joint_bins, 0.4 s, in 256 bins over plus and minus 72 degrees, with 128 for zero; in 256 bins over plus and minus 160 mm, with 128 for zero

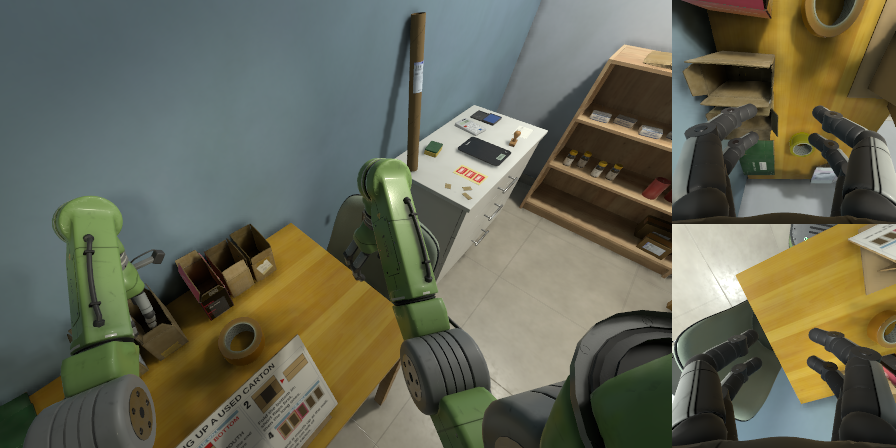R joints 2 -13 82 49 105 165 3, 500 -208 260, 0 0 -100, -18 98 0, 56, tips 19 -36 146, 18 36 147, -18 36 147, -18 -35 146. L joints 10 -3 85 26 51 -150 80, 509 318 249, -12 14 -98, -84 -54 2, 61, tips 18 39 146, 18 -38 147, -18 -39 147, -18 39 147. Torso joints 754. Base. Camera 111 -20 851, 66 -17 -73, -25 -97 0

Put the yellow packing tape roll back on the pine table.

done
